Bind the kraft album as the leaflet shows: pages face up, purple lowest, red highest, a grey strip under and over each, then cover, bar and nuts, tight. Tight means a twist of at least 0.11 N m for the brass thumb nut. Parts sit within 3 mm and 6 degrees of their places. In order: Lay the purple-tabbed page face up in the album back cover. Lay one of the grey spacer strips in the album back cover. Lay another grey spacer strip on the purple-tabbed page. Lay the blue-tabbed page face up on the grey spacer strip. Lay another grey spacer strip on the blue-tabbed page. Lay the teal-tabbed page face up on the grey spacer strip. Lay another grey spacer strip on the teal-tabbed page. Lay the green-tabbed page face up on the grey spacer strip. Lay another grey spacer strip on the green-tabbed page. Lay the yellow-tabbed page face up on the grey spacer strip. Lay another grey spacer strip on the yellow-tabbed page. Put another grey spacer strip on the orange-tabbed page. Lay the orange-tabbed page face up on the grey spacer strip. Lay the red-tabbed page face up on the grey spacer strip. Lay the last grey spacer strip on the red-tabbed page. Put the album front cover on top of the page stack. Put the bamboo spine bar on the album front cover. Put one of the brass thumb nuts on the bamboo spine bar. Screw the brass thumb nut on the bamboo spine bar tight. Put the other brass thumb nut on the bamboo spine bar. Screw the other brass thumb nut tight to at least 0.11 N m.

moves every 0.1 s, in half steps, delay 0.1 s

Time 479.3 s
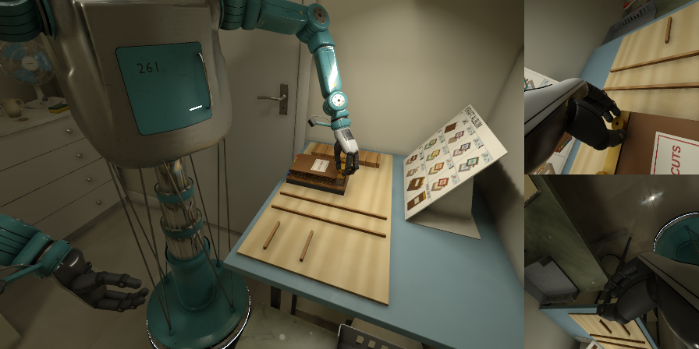C531 R439604324600502496498600504024t515527624i521567625m505566625e351520324 L566610441500600500459500591021t515472624i524436625m506436625e539505502

Lt500502500i500504500m500504500
Li499499500m500504500
Lm500504500
Lt500497500i499502500m500499500
Lt501492499i500505499m500501499
hold
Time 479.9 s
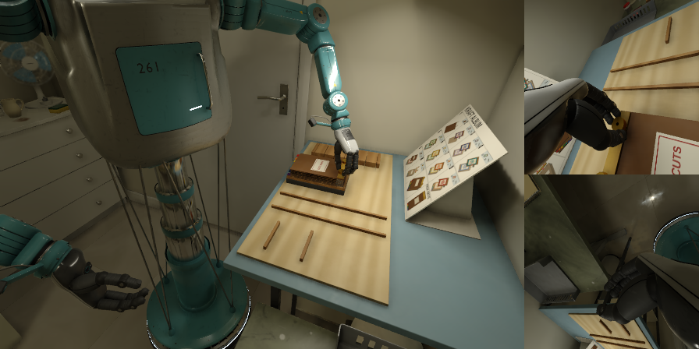C531 R440604324600502496498600504024t515527624i521567625m505566625e351520324 L566610441500600500459500591019t515472624i524437626m506439625e539505502

Lt500496499
L500500500500506500500t500495499m500502499
L498500499500516500500t501494499i499504499
L500500500500532500500
L500500500500546500500t501493498i499505499m500503499
L500500500500564500500t500493498
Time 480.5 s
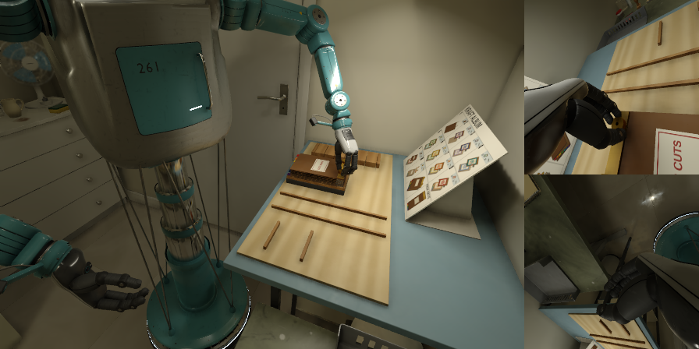C531 R440604324600502496498600504024t515527624i521567625m505566625e351520324 L566610441500600500470500596017t516471624i524438625m506439625e539506503

L498500499500580500500t498493498
L498500499500592500500e518524453
L500500500500598500500t495492498i499505498m500504499
L502500501502602501500t494491498i499506498
L499500502502604501500t496491498i499507498
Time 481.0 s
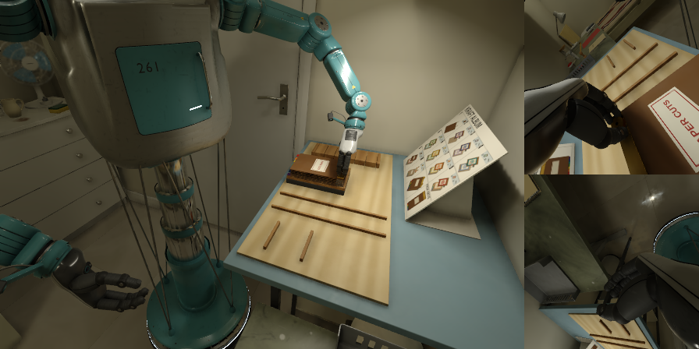C531 R439604324600502496498600504024t515527624i521567625m505566625e351520324 L566610441501600499541500591017t517471624i524438626m506440625e541512495

L497500501502604501500
L495500504502602501500t498490497i499509497
L497500505503598499500
L498500504503588499500
L501500503502574501500
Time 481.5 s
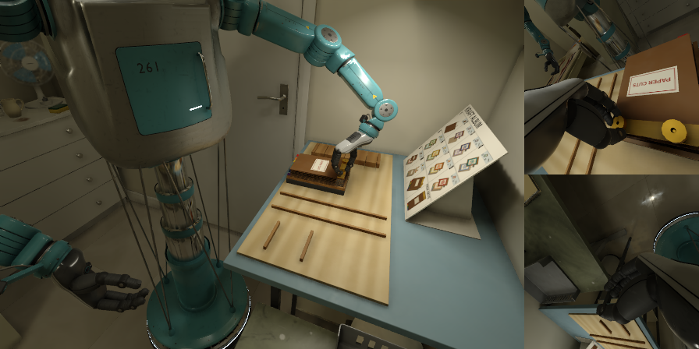C531 R439604323600502496498600504024t515527624i521567625m505566625e351520324 L565610441500600499597500524016t516470624i524438625m506442624e544519473

L500500504502558501500
L501500507503540499500
L501502507503524499500i498510498m501499501
L501502507501512498500
hold
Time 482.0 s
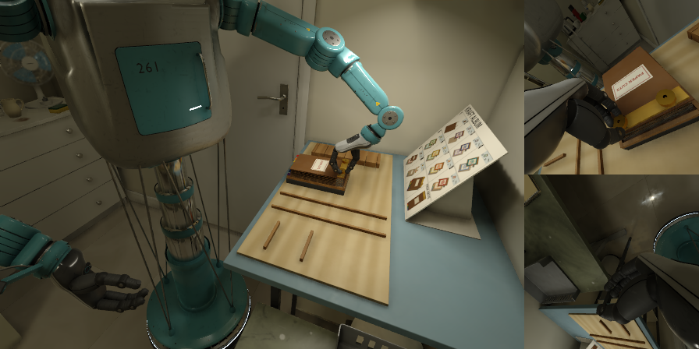C531 R439604323600502496498600504024t515527624i521567625m505566625e351520324 L565610440499600500597501478013t515469624i524437626m506445623e544520464

hold
Lm500496501
hold
L503504508500494500500t500495499i499505499m500498501
L503504508500486500500t501500500i501500500m500501500
L503502508501468498500t500501500i500499500m500501500
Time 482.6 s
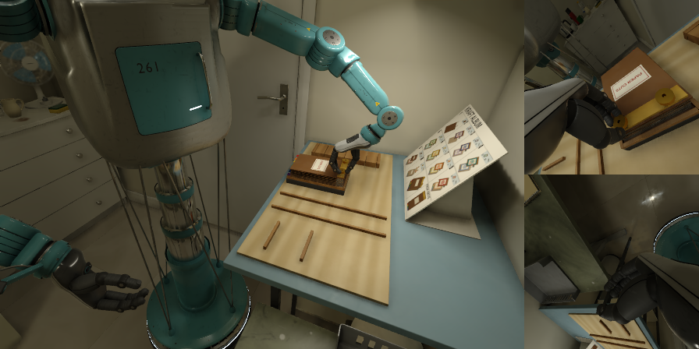C531 R439604323600502496498600504024t515527624i521567625m505566625e351520324 L565610441499600499598500478015t515470624i524437626m506443624e544520464

L503502508501448498500t500501500i500498500m500499500
L502502505501434498500t500502500i499498500m500498500
L502502505500430500500t501502500i500497500m501498500
L500500504500438500500t501506500i500494499m501490500e503486547
L501500503500454500500t501506500i500496499m501488500
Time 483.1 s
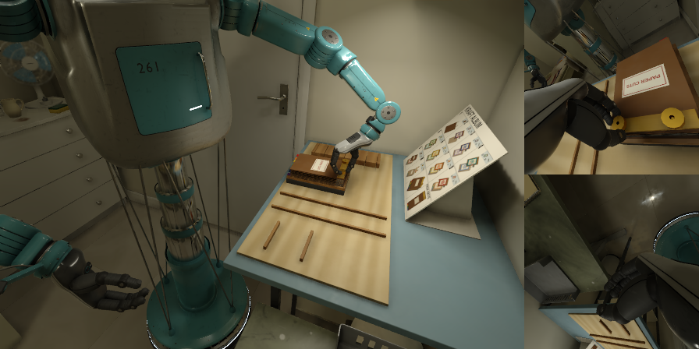C531 R440604324600502496498600504024t515527624i521567625m505566625e351520324 L565610441500600500598500520021t514473624i524434626m506440625e544520472

L500500500500472500500t500503500m501489500
Lt500499501m500496501
Lm500501501
Lt500498500i500501500
hold
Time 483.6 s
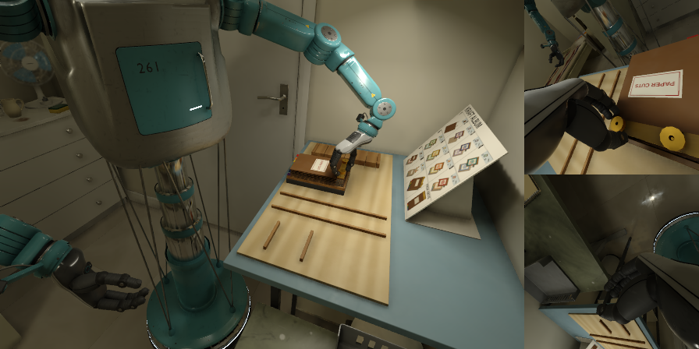C531 R440604324600502496498600504024t515527624i521567625m505566625e351520324 L565610441500600500591500541031t515476625i524430625m507430626e544518477

Lt500495500i500503500m500503500
Lt500495500i500505500m500506500
Lt500495500i500506500
Lt500495500i500506500m500506500
Lt500500499i500506500m500506500
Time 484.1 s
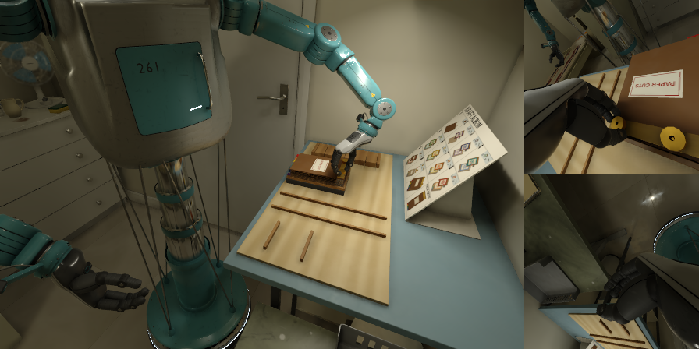C531 R440604324600502496498600504024t515527624i521567625m505566625e351520324 L565610441500600500591500541020t515471625i524436626m507436626e544518477

L500500500i500501500m500506500
Lt500493499i499504499m500502499
Lt501482495i498508497m499505496
Lt502478494i498510497m499507496
Li498510496m499508496
Li498511496
Lm500509496
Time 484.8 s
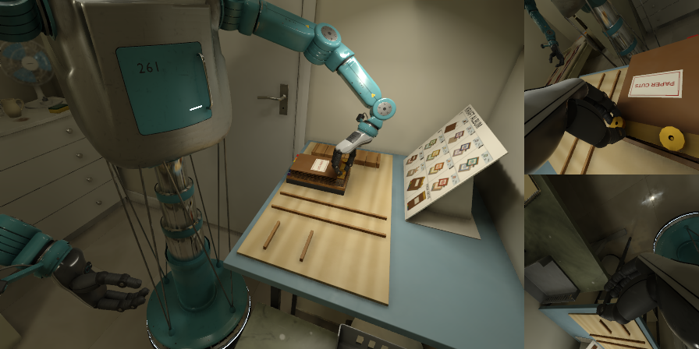C531 R440604324600502496498600504024t515527624i521567625m505566625e351520324 L566610442500600500591500541015t515469624i524438625m506439625e544518477

Lt503480493
Lt503479493
L500500500500502500500i498512496
L500500500500514500500t503478492
L500500500500530500500m500509496
L500500500500544500500t502477492m500510496
L498500499500554500500t501476491i498513495
L499500502500556500500t500474490i497515495m499510495
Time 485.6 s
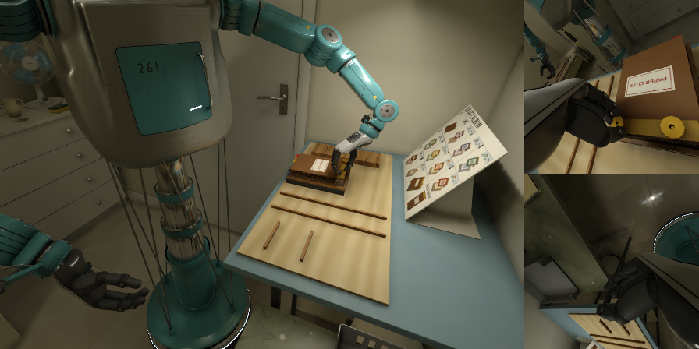C531 R440604324600502496498600504024t515527624i521567625m505566625e351520324 L566610441500600500598500518015t518469624i524438626m506440625e544519470

L499500502502554501500t497474490
L500498504502548501500m500508496
L500498504500538500500t493475490
L500500504500522500500
Lt490476490
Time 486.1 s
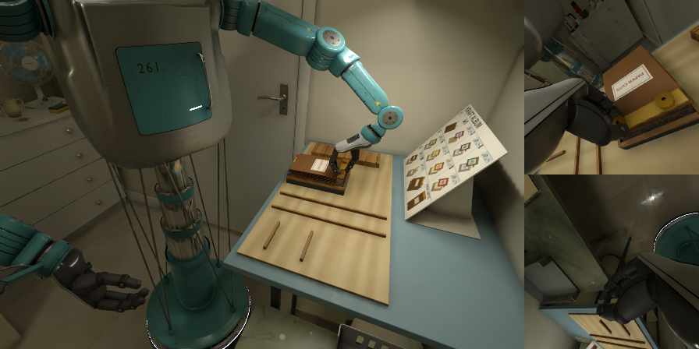C531 R440604323600502496498600504024t515527624i521567625m505566625e351520324 L566610441500600500598500480014t523468624i523437626m505441624e544520464

hold
L500500500
Lt489476490
hold
Lt488476490i499515495
hold
Lt487476490
hold
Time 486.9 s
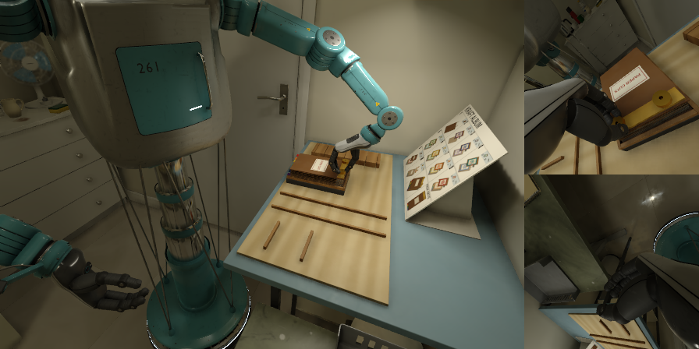C531 R440604324600502496498600504024t515527624i521567625m505566625e351520324 L566610442500600500597500477013t520467624i524439626m505439625e544520464

Lt489477490i498511496m500513495
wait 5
Lt494486495i498505498m501509496
Lt499498500i500501500m500502500
Lt500501500i500499500m500499500
Lt499501500i500499500m500498500
Lt498501500i500498500m500497500
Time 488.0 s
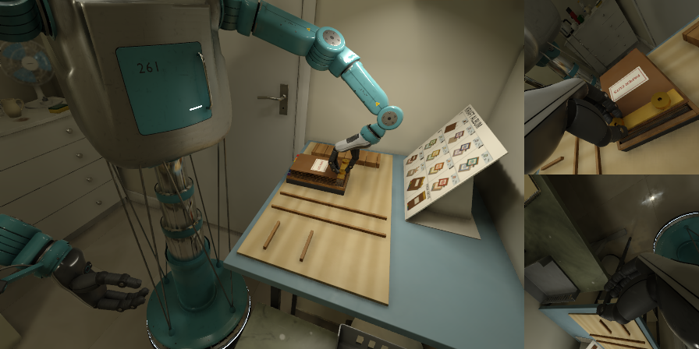C531 R440604324600502496498600504024t515527624i521567625m505566625e351520324 L566610442500600500597500476017t520470624i525439625m505436626e544520464

Lt498502500i500498500m500497500
Lt497507500i500491500m500493500
Lt496514499i500484499m501489499
Lt497515499i499483499m501488499
Lt499509500i499490500m501492500
Li499497500
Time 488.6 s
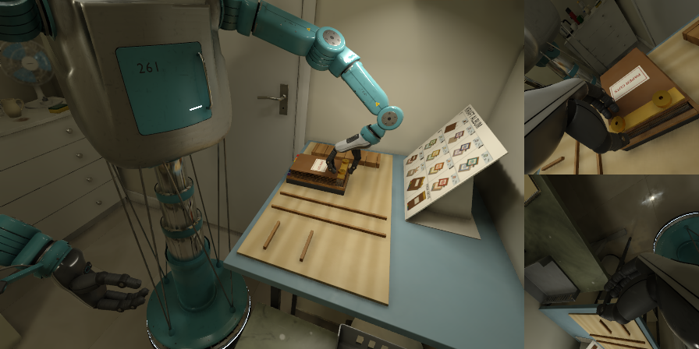C531 R439604324600502496498600504024t515527624i521567625m505566625e351520324 L565610441500600500597500476044t516482624i525423625m506424625e544520464

hold
L500496500i500501500
L499490502
L498478504
L496460507
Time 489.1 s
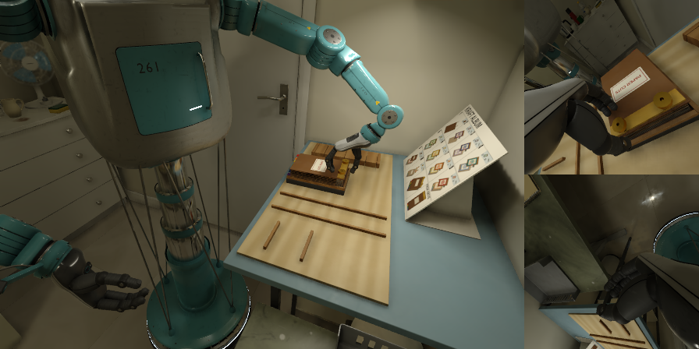C531 R440604324600502496498600504024t515527624i521567625m505566625e351520324 L565609442500600500597500476050t516486624i524421625m506421625e545519465

L487448516
L468442535
L453440552
L447440560
L448446557
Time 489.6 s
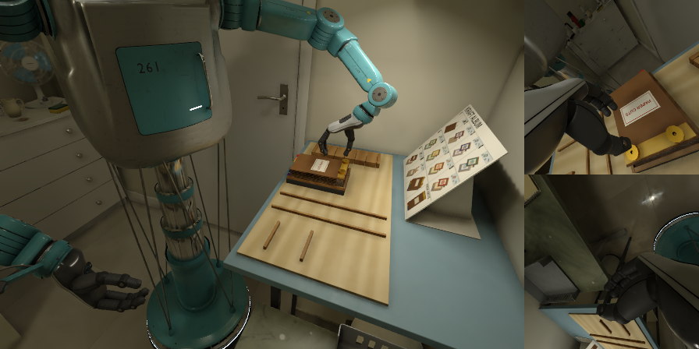C531 R440604324600502496498600504024t515527624i521567625m505566625e351520324 L558595450501600500597499476050t516486624i524421625m506421625e546508482

L457456548
L467466537
L479478523
L486488513
L495494506
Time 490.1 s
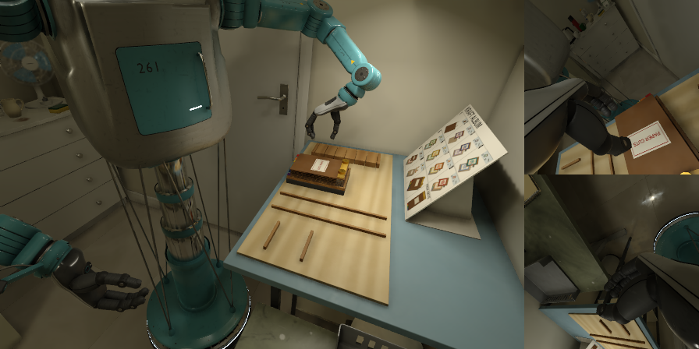C531 R439604324600502496498600504024t515527624i521567625m505566625e351520324 L549586460500600500597500476050t516486624i524421625m506421625e542500499

hold
hold
hold
hold
hold
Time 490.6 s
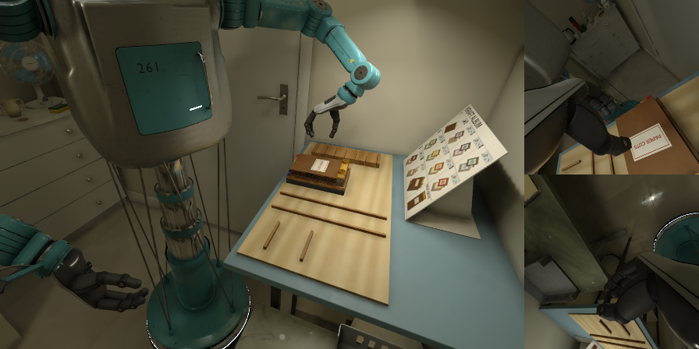C531 R440604324600502496498600504024t515527624i521567625m505566625e351520324 L549585460500600500597500476050t516486624i524421625m506421625e541500500

hold
hold
hold
hold
hold
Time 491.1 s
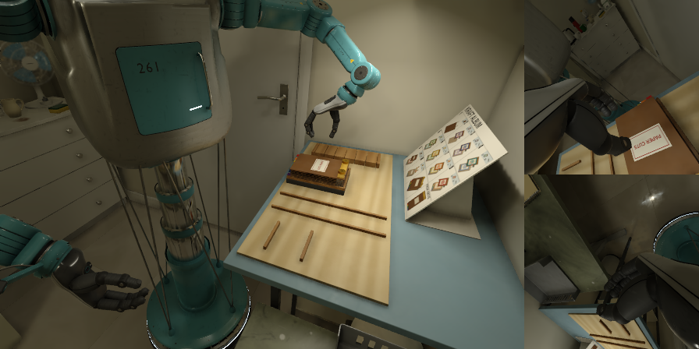C531 R439604324600502496498600504024t515527624i521567625m505566625e351520324 L549585460500600500597500476050t516486624i524421625m506421625e541500500

done
